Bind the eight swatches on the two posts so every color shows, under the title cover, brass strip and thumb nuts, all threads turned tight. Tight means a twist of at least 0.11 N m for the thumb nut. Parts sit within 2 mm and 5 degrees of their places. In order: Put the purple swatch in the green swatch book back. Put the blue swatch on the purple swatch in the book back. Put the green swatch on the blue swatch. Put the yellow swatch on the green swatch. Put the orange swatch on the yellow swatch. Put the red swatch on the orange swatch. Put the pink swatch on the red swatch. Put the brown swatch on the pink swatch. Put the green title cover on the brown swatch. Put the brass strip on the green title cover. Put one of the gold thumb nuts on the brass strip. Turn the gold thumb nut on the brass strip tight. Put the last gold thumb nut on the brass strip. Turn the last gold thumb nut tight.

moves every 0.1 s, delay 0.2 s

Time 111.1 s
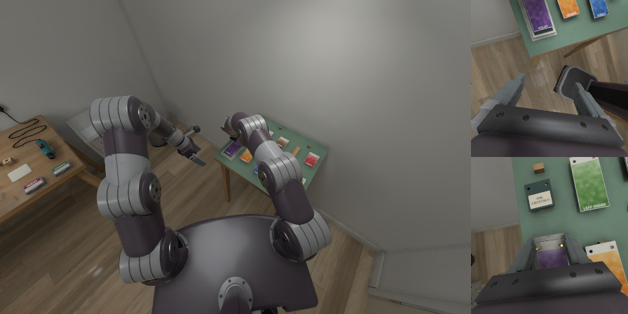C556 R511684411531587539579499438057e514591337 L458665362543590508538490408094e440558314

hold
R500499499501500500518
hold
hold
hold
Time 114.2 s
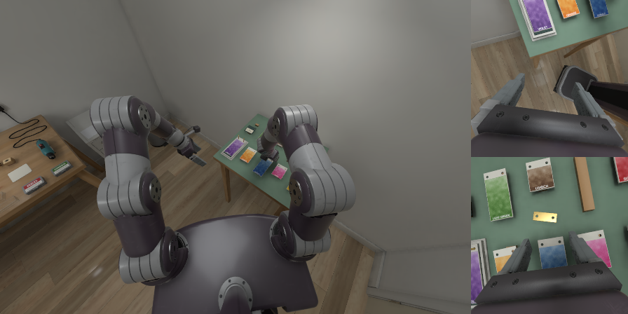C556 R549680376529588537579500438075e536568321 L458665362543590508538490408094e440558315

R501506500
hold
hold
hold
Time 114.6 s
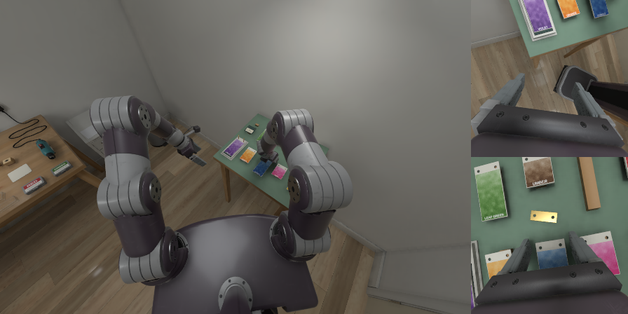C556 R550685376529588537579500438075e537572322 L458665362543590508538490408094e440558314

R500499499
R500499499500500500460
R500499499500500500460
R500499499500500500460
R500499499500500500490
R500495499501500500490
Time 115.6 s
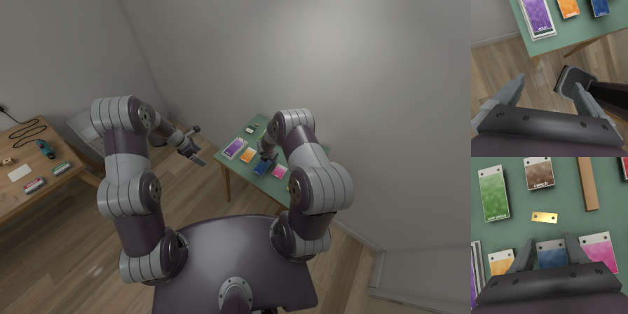C556 R550682376529588538579501438057e537570321 L458665362543590508538490408094e440558314

R469480527
R465490531
R462495533500500500500
R463497533
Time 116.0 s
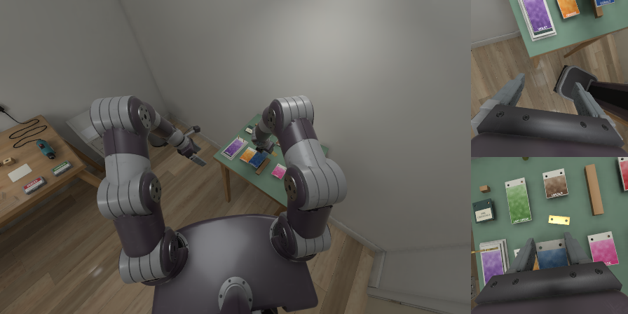C555 R541672384529588537579500438057e532563324 L458665362543590508538490408094e440558315

R463498533
R464499532
R467499530
R472501525
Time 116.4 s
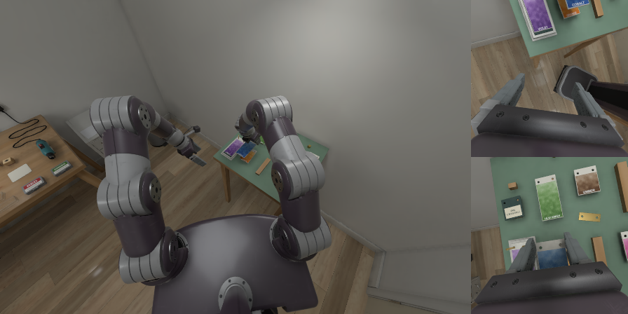C556 R525670398530588536578499438057e523570330 L458665362543590508538490408094e440558314

R478505519
R486507513
R495508506
R500506501
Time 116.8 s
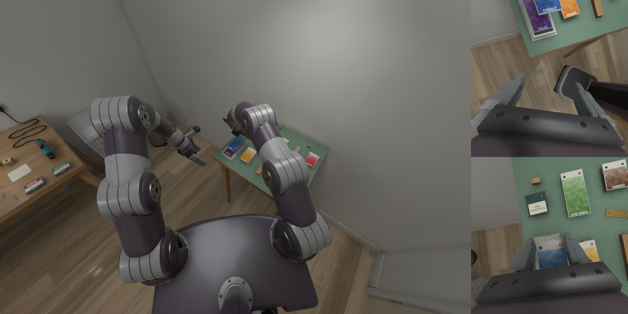C556 R513672409529588536578499438057e516580335 L458665362543590508538490408094e440558314

hold
hold
hold
hold
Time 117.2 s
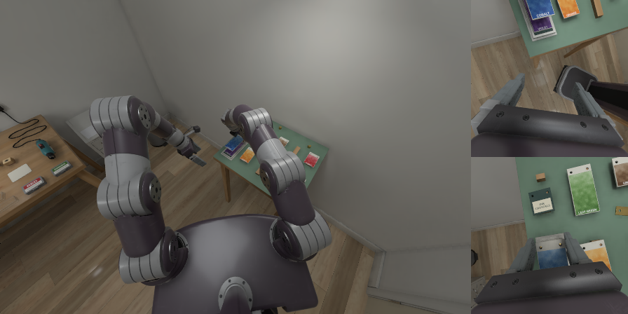C556 R511674411529588537579500438057e515584336 L458665362543590508538490408094e440558314

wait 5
R500500500
R500501500
R501503500500499500500
R501504499
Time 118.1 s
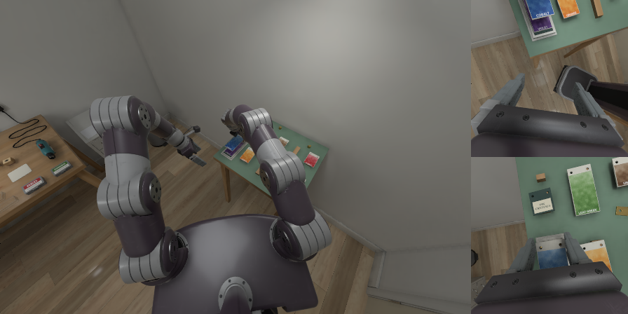C556 R511674411529588537579500438057e515584336 L458665362543590508538490408094e440558314

R501505499
R500505499
R500505499
R500504499
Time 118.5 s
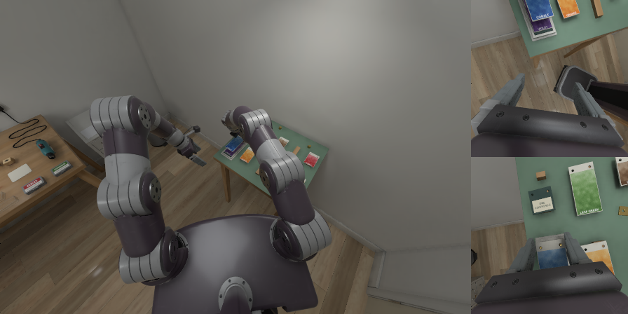C556 R511677411529588537579500439057e515585337 L458665362543590508538490408094e440558314

R501506498
R501508498
R500500499
hold
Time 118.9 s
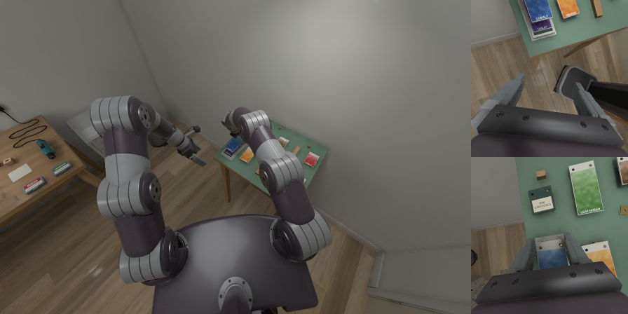C555 R511677412529588538579500439057e515586338 L458665362543590508538490408094e440558315

hold
hold
hold
hold
R501500498
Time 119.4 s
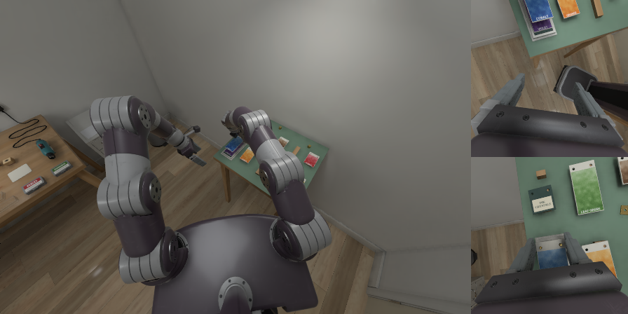C556 R511677411529588537579500439057e515586337 L458665362543590508538490408094e440558314

hold
hold
R501499498
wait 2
R501501499
R501503499
R501505499
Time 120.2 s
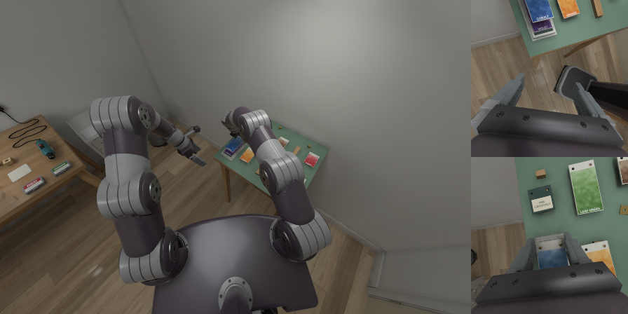C556 R511677411529588537579500439057e515586337 L458665362543590508538490408094e440558314

R500504499
R500504499
R500504499
R501504499
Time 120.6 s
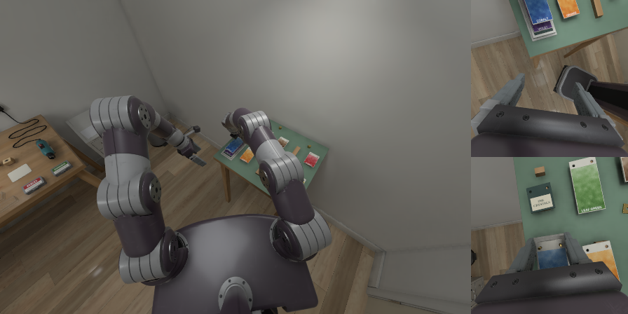C556 R511680411529588537579500439057e515587337 L458665362543590508538490408094e440558314

R501504499
R501504499
R500504499
R500504499
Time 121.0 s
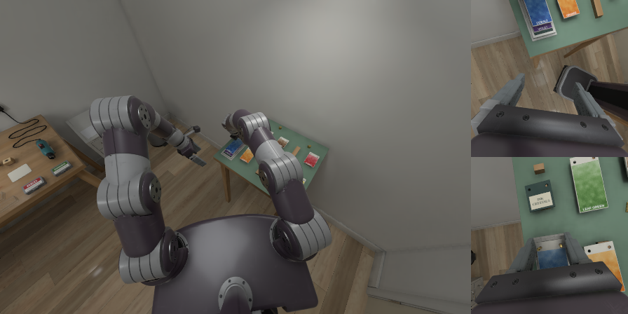C556 R511682411529588537579500439057e515589337 L458665362543590508538490408094e440558314

R500503498
hold
hold
R501499499
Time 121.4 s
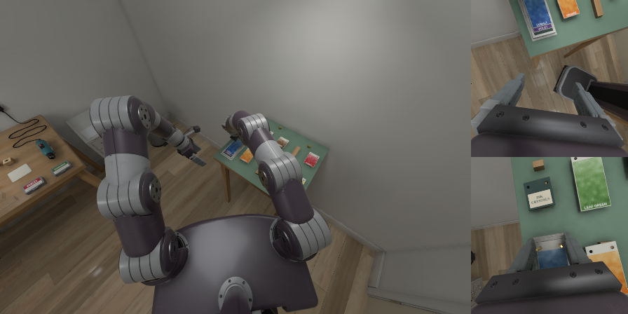C556 R511684411529588537579500439057e515590338 L458665362543590508538490408094e440558314

hold
R501499499500500500518
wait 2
R500499499
R500494499
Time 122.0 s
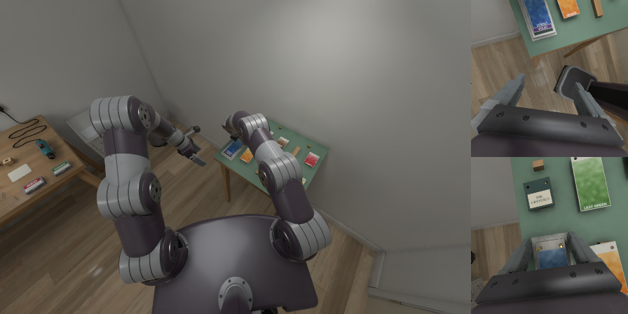C556 R511684411529588537579500439075e515590338 L458665362543590508538490408094e440558314

R500484499
R505473501
R514464504501500500500
R527469509501500499500
R541486514502500498500
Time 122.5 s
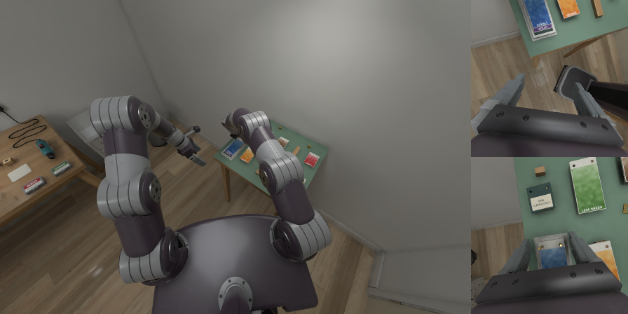C556 R511679411529588537579500439075e516586337 L458665362543590508538490408094e440558314

R551500518502500498500
R553507519502500498500
R551509519502500498500
R549510518503500498500
